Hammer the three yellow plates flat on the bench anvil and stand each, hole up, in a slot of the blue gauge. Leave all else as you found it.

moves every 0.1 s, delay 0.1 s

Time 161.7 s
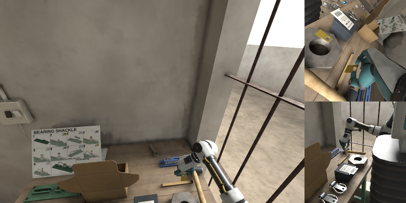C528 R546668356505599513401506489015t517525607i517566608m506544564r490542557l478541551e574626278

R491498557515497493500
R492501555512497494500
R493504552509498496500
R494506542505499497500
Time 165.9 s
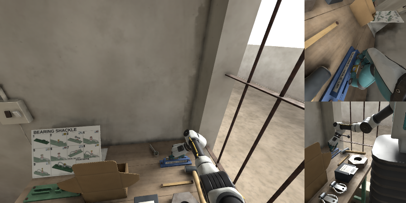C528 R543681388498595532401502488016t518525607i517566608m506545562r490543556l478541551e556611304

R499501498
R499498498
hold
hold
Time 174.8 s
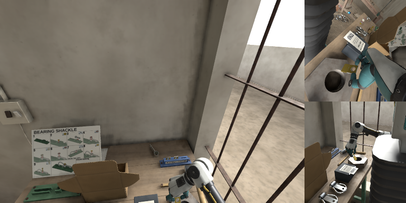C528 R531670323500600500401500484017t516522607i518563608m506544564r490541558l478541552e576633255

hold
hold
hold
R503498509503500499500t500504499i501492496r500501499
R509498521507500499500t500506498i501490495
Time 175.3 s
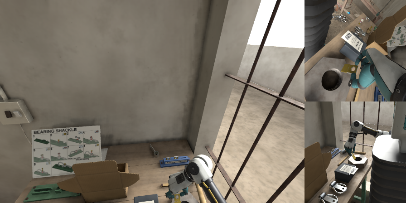C528 R531669325500600500401500484017t516522607i518563608m506544564r490541558l478541552e575633258

R515498534512500498500m500501499l500500499
R519498542515499497500r499501499
R522497548518499497500i502490495
R523498550519499497500
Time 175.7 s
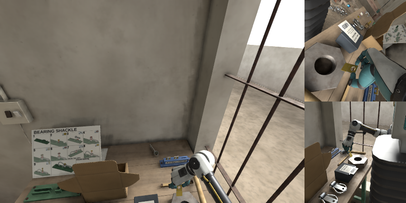C528 R537668338503599515401505484016t517523608i517564609m506545564r490542557l478541551e577631262

R524498551519500497500
R523498551519499497500
R523498551519499497500
R522499552518499497500
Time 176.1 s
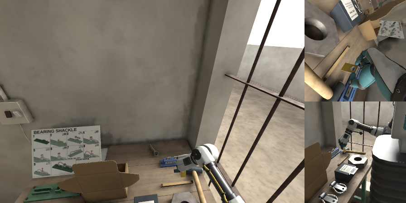C528 R549668363506590543402514485016t518523608i518564609m506545563r489543556l478541551e579626272

R516502551515500497500
R509504547510500498500
R502506539506500499500
R498505529
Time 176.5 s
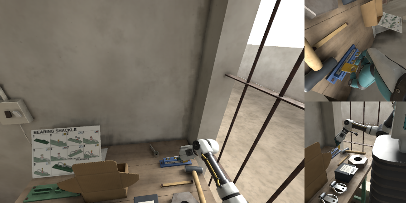C528 R555669382509582557403519488016t518523608i518564609m506545563r489543556l478541551e574624281

R497503514
hold
R499498498
hold
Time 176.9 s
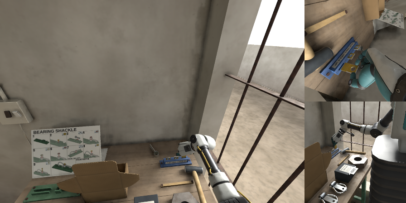C528 R555671389509580559403519488016t518523608i518564609m506545563r489543556l478541551e569621288

hold
hold
Rt498505496m500500499
hold
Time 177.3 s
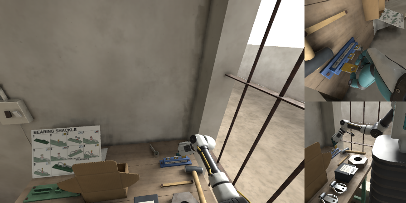C528 R555671390509580559403519488016t518523608i518564609m506545563r489543556l478541551e569622288

hold
R499498498503498495500
R500498498505497492500
R499498498504498493500
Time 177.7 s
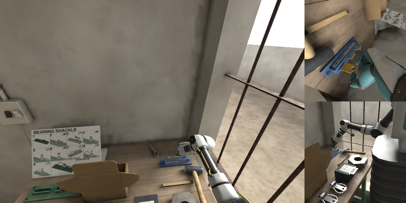C528 R555671389511578561404523487016t517523608i518564609m506545563r489543556l478541551e568622287

hold
hold
hold
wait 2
R500498498
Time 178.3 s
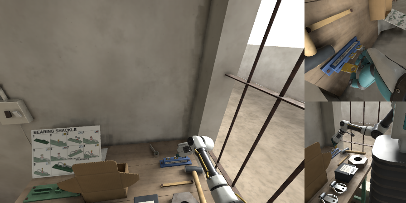C528 R555671390514576563405528487016t517523608i518564609m506545563r489543556l478541551e567623286

hold
hold
R500498499
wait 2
R499498499500500501500
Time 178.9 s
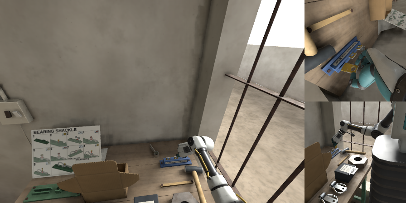C528 R555671389514576563405528487016t517523608i518564609m506545563r489543556l478541551e568623286

R499499499500500502500
R499500500
R499502500501500501500
R499502499
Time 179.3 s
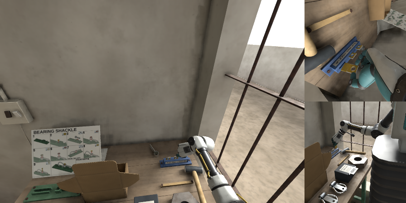C528 R555671390512577563404526487016t517523608i518564609m506545563r489543556l478541551e568623286

R499503498
R498502498
R497501498500500501500
R499501499499500505500t498505496
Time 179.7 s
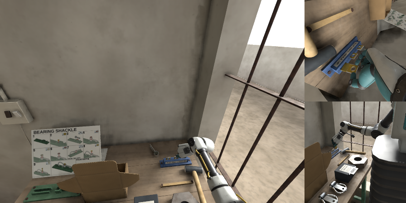C528 R555673390512576563404526487016t517523608i518564609m506545563r489543556l478541551e568623286

R502501499499500509500
R505501500499500511500
R505502499499500510500
R504502499499500508500
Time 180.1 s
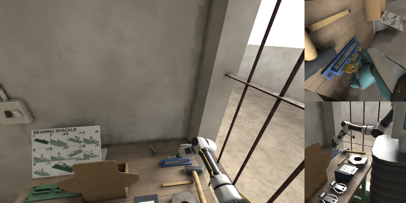C528 R556675390502578562402513487016t516523608i518564609m506545563r489543556l478541551e571621288

R502502499500500505500
R501503499500500503500
R500504499
R500504499
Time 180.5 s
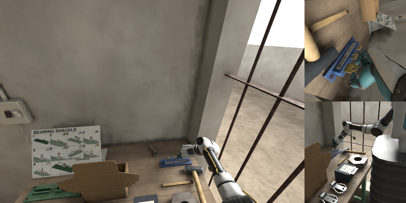C528 R556676390497579562401507487016t516523608i518564609m506545563r489543556l478541551e572620288

R499504499
R499504499
R499504499
R499504498
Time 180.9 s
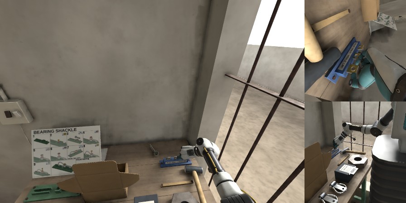C528 R556679390497579562401506487016t516523608i518564609m506545563r489543556l478541551e571619289

R499504498
R499504499
R500503499
R499498499
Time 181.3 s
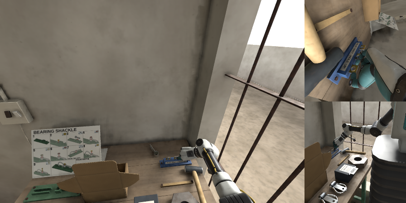C528 R556681390497579562401506487016t516523608i518565609m506545563r489543556l478541551e570619290

hold
hold
R500498499
hold
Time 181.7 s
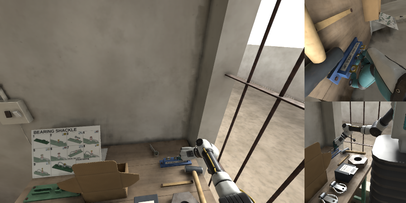C528 R556681390497579562401506487016t516523608i518564609m506545563r489543556l478541551e570619290

hold
Rt498504498
Rt499502499i501495498
Rt500499500i500501500
Rt500497500i500502500
Rt499495500i499505500
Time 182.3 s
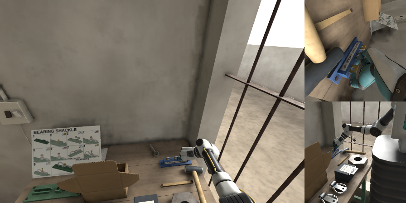C528 R556681390497579562401506487017t516523608i518565609m506545563r489543556l478541551e570619290

Rt500495499i499508499m500499503r500499502l500500501
Rt500499499m500498507r501497504l501497503
Rt501502499i499504499m500498507r500498506l501498505
Rm500499507r500499504l501499503
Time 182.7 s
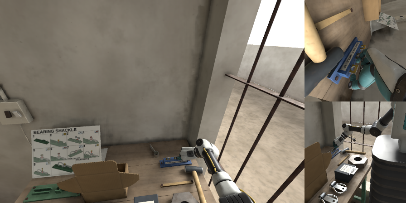C528 R556681390497579562401506487023t516519607i517573608m506543568r490540560l478539554e570619290

R499490497i500499500m500500505l500500502
R499478496i500499500r500500502l500500502
R502470487t500501500m500501502
R503468473r500500502
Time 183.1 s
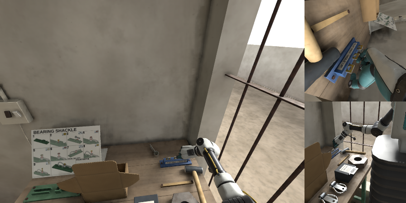C528 R557674388497579562401507487021t517521607i517572608m506543573r490540563l478539557e574620286

R501467462496502501500t498491504i498510506r500500502l501500502
R495468459487506502500t498490506r500500502
R489470464478509502500i499509505r500500502
R485474475473511502500t499496503l500500501
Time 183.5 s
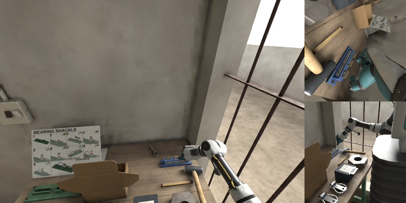C528 R555662373500588548400503493035t515513612i515582614m506544574r490540565l479539559e585621276

R485478484474512503500
R488483490478510502500
R492488493485506501500
R496493496492503501500
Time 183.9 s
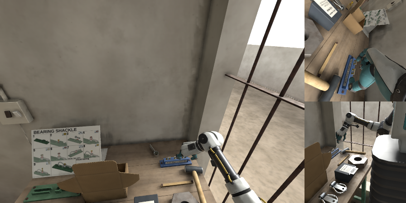C528 R551656366502598520400500506037t515511613i515582614m506544574r490540566l478539560e582620281

hold
hold
hold
R499498499
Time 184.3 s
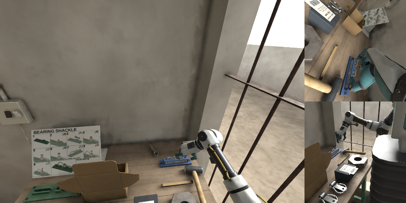C528 R551656366501599517400500507037t515511613i515582614m506544574r490540566l478539560e582620281

hold
hold
hold
hold
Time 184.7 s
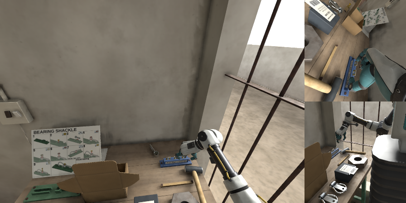C528 R551655366501599517400500507037t515511613i515582614m506544574r490540566l478539560e582620281

hold
hold
hold
hold
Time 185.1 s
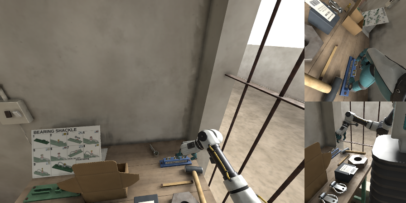C528 R551655366501599517400500507037t515511613i515582614m506544574r490540566l478539560e582620281

done
